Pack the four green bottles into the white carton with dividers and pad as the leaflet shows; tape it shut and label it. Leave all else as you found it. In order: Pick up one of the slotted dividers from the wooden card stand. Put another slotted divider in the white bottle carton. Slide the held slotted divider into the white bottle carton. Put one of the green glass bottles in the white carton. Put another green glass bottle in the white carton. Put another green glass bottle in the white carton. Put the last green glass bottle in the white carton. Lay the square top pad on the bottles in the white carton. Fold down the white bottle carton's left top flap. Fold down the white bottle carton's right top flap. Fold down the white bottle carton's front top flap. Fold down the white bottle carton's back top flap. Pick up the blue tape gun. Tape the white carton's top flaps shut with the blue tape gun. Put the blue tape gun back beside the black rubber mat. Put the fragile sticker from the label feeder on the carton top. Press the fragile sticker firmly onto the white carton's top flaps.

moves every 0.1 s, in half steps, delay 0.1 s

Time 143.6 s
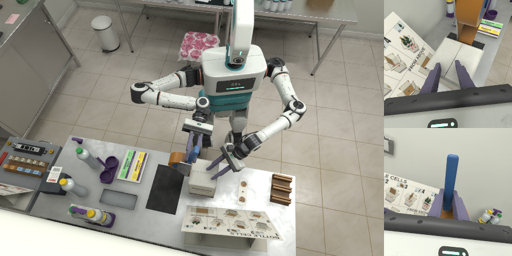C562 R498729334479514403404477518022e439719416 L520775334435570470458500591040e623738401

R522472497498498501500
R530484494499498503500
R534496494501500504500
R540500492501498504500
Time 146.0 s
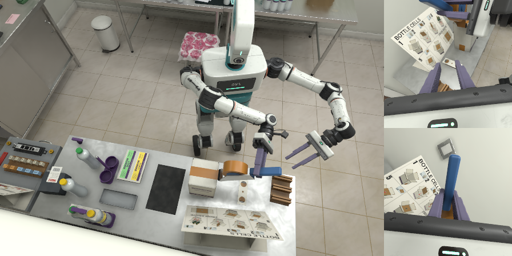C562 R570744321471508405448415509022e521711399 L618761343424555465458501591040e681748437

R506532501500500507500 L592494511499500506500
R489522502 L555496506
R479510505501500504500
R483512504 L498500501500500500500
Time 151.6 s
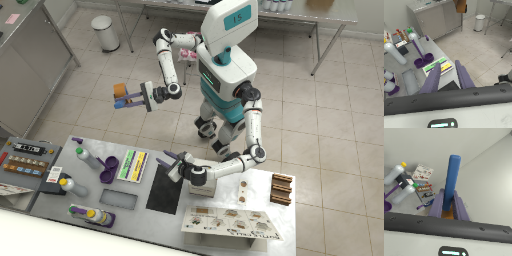C562 R410716405401510487484429569022e465700487 L456760357437553557567500574040e564748347

B500500451
B500500457
R503496498 L502500499 B500500464
B500500471
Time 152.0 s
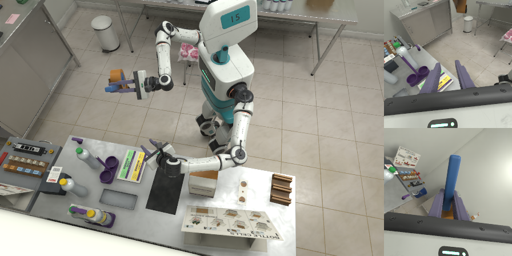C562 R401716425400510501494429570022e466700499 L440760371446553565577500564040e545748347

L503500498 B500500477
R502498499 B500500485
B500500493
L502500499 B504500498
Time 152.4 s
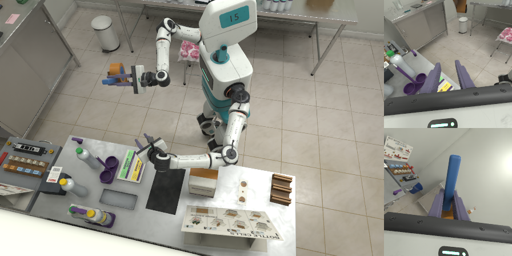C562 R399716433401510506497429571022e467700503 L435760377449553568580500560040e539748347

R502498499 B513500500
B526500500
B538500500
B549500500
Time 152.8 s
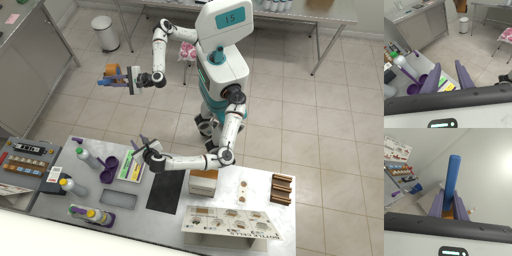C562 R389716429401510506498429571022e457700499 L425760373449553568580500561040e529748344

B556500499
B560500499
L500500500 B561500500
B559500500
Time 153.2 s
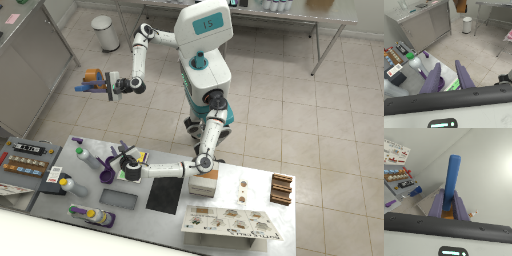C562 R364716421401510506498429570022e432700491 L400760365449553568580500560040e504748335

B555500499
B548500499
B539500500
B527500500
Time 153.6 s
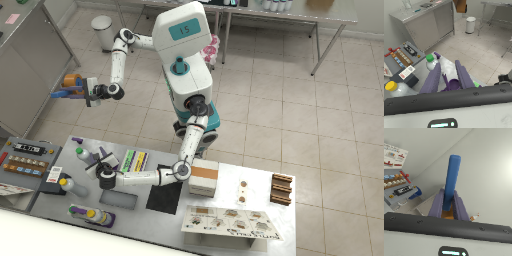C562 R343716413401510506498429570022e412700484 L378760358449553568580500560040e483748328

B515500500
B504500501
B499500505
B499500512
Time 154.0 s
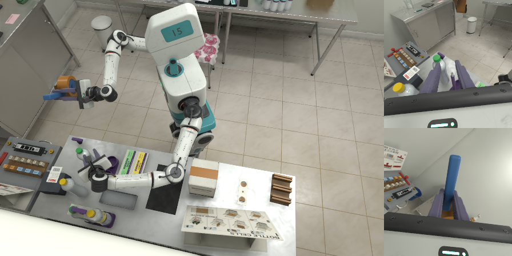C562 R340716412401510506497429570022e408700482 L376760356449553568580500561040e480748327

B500500519
B501500525
R501498497 L502500499 B501500530
B500500536
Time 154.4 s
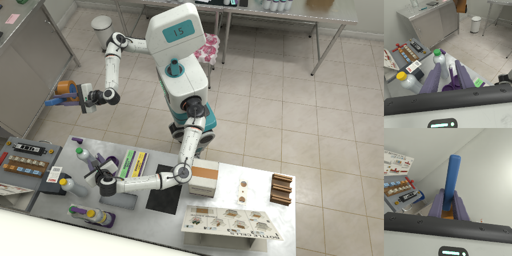C562 R344716400400510498492429570022e407701476 L384760347444553563575500566040e490748326

B500500542
R504498499 B500500548
L502500499 B500500553
B500500557
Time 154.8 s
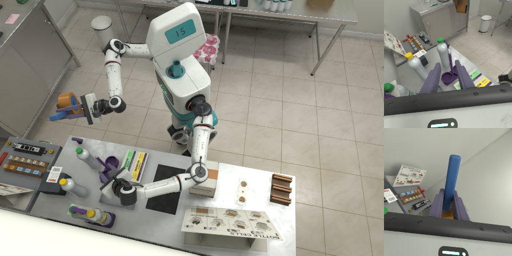C562 R355716379402510484482429568022e406701462 L402760332435553555564500577040e511748327

B500500562
B500500566
R502498499 L503498501 B500500570
R502498499501498502500 B500500573
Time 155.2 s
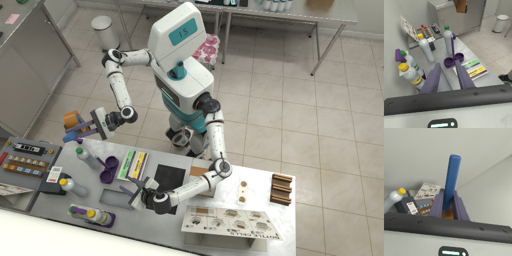C562 R375716352407510464468429563022e408701444 L431760316425553540547500588040e538748333

B500500576
B500500578
B500500580
B500500581
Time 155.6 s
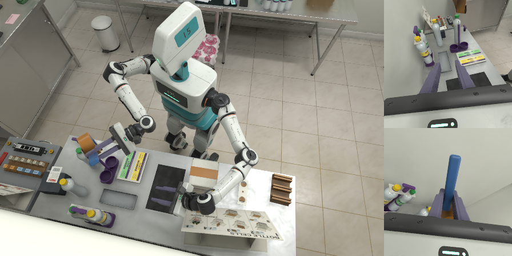C562 R405716326419510442454429553022e414701424 L468760306418553521525500597040e568748348

B500500582
B500500582
B500500582
B500500582
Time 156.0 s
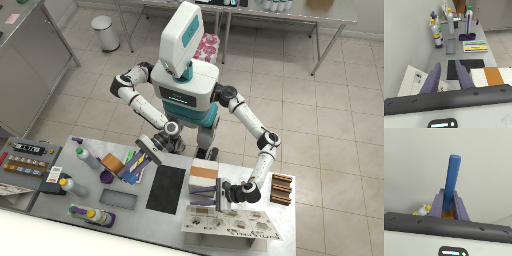C562 R443716308436509424442429540022e427701405 L509760304415553499499500600040e595748370

R501498502503500501500 L501500502 B500500581
B500500578
L500500500 B500500576
B500500574
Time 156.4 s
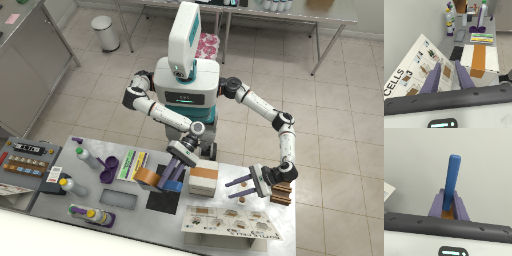C562 R482716301457511410433429524022e443701391 L547760313418553478475500597040e614748398

B500499571
R498496501 B500500567
B500500563
B500500559
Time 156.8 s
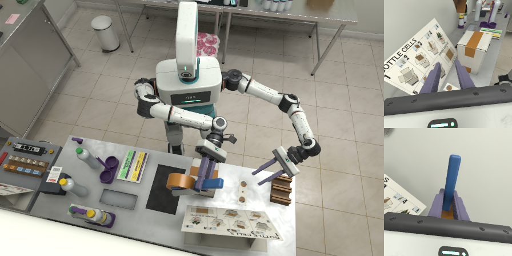C562 R516716302477511403430429509022e459700382 L578760327424553462455500589040e625748425

B500500555
R498498501 B500500550
L497500499 B500500544
B500500538
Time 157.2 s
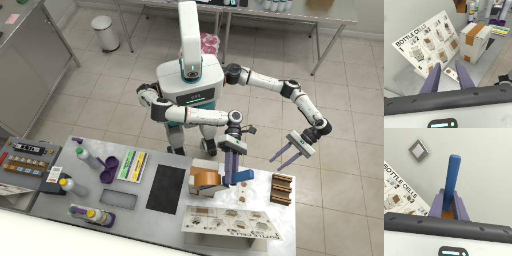C562 R541716307492511401429429498022e472700377 L598760342431553450441500581040e629748446

R497498499 B500500532
B500500526
R497498499498500501500 B500500520
B500500514
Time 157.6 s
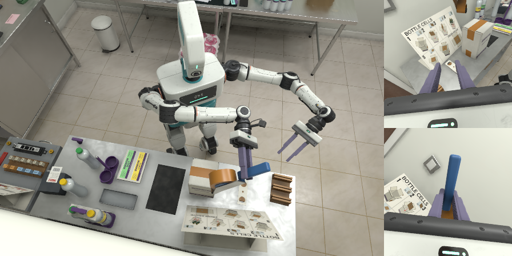C562 R554716312501510401430429492022e479700375 L607760351436553444435500576040e630748457

L497498499 B500500508
hold
L499500498
R498498501
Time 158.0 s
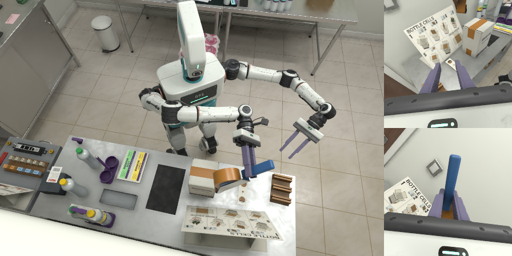C562 R556716312502510401430430491022e480700375 L608760353437553444434500575040e630748459

hold
hold
R456504489507504488500
R411510476515508476500
R389510468517510472500
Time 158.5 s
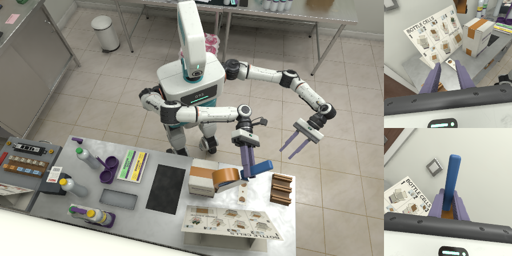C562 R550717311501514401425435490022e471699371 L609760353436553444434500575040e630748459

R391510470517512472500
R397512473517512472500
R399512472517512472500
R397512473519512470500
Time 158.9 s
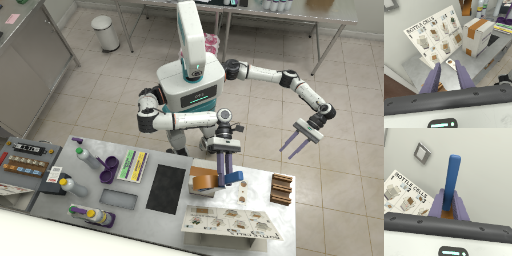C562 R526720304499527404411456489022e449701363 L609760353436553444434500575040e630748459

R397512473519510470500e398518489
R400512473517510472500e401520497
R404512476517510472500
R408518478518512473500
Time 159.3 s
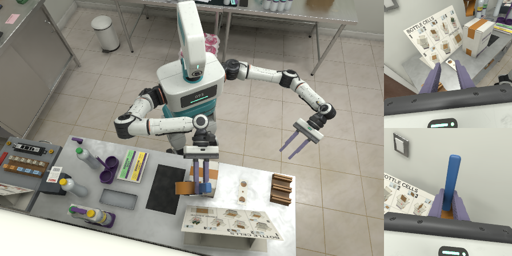C562 R503723298500541409402481492022e426707362 L608760353436553444434500575040e630748459

R412522480518512473500
R417526481517510472500
R421528483518510469500
R425532485519512470500
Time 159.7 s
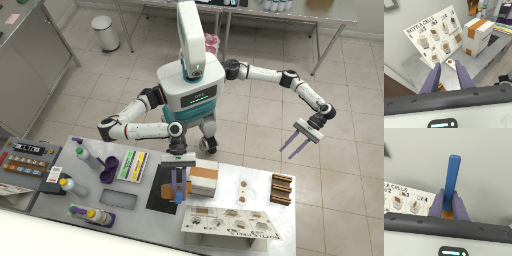C562 R484729293504553415400505499022e408716364 L609760353436553444434500575040e630748459

R427536489520512472500e436536524
R426544490519516475500e442536525
R423552489519520478500e451536524
R427562492520522479500e457536522
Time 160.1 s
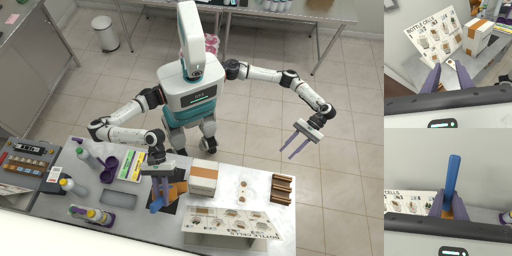C562 R467738290508563423404526512022e396725369 L608760353436553444434500575040e630748459

R432568495522524478500e461536521
R437574499521524481500e466534521
R443580502521522481500e469534521
R450582505522522478500e473532521
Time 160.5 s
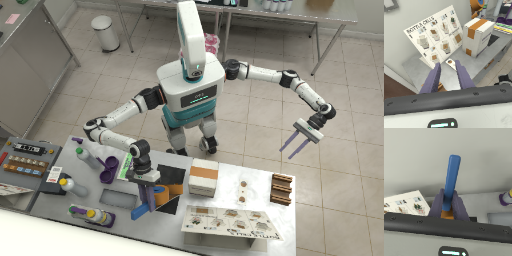C562 R452755289506573432413537533022e388733374 L608760353436553444434500575040e630748459

R456584506522524478500e476526521
R461582507523524480500
R463578506523522480500
R467572505520522479500
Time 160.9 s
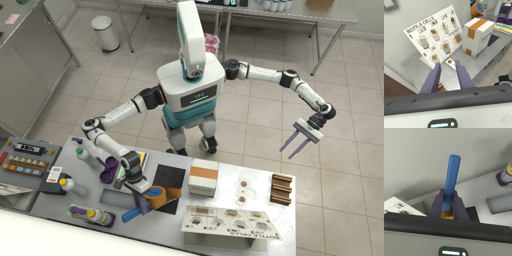C562 R442774290507582443428543554022e383738378 L608760353437553444434500575040e630748459

R471566503520524479500
R474560501521524481500
R476556500522526485500
R477552498521528488500
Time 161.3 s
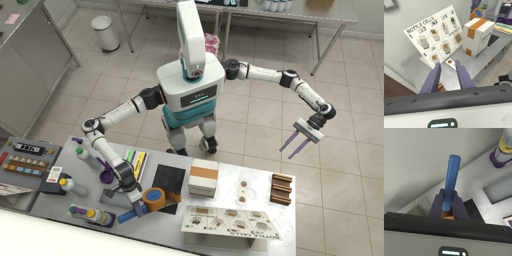C562 R435789290510589455446543572022e383741378 L608760353437553444434500575040e630748459

R482548498522528490500
R485542496520528491500
R488536493520530491500
R490532492520530491500e523494477
